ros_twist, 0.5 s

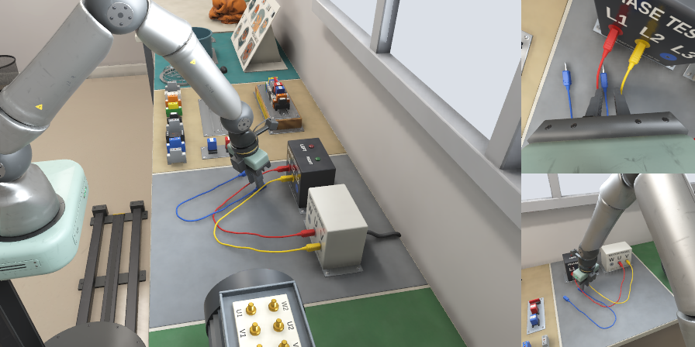R 573 116 44, 22 12 -97, 49 -87 0, 21. Base. Camera 405 -787 753, 16 79 -60, 98 -19 0

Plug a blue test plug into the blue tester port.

twist: {linear: {x: 0.025, y: 0.031, z: -0.039}, angular: {x: 0.00, y: 0.00, z: 0.00}}
gripper: {position: 0.021}
cmd_vel: {linear: {x: 0.000, y: 0.000}, angular: {z: 0.000}}
